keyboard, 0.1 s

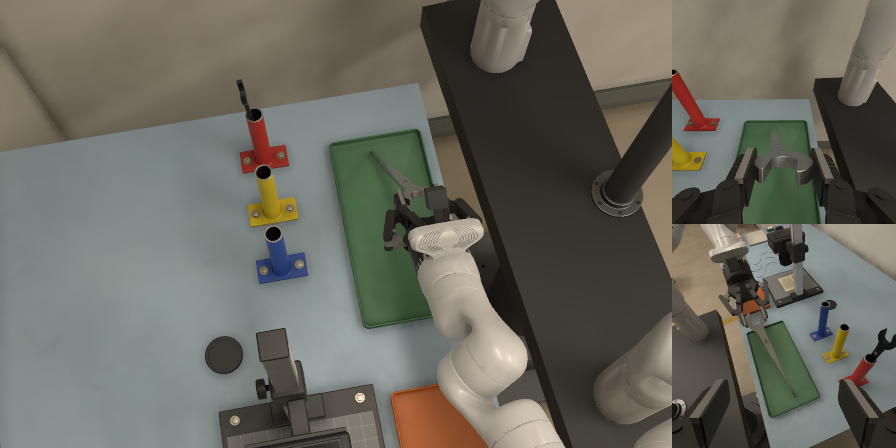R 42 907 735, -8 59 -81, -98 11 18, 85. L 95 1075 470, -15 48 87, 98 1 17, 45. Camera 1273, -2 93 38, 100 2 0

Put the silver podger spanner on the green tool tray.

L> f19 s15 k1 e1 x9
